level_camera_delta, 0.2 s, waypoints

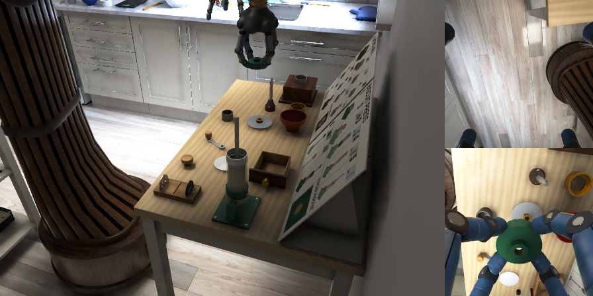R 105 477 1200, 1 100 0, 51 0 -86, 51, tips 0 -34 178, 34 0 178, 0 36 178, -36 0 178. L 36 434 1639, 0 100 0, 29 0 -96, 195, tips 0 110 179, 110 0 179, 0 -110 179, -110 0 179. Base. Camera 1576, -2 57 82, 100 3 0

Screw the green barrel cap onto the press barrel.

R492487447500505500485t500528485i460499476m500460476r540500476 L500500500 B500500500
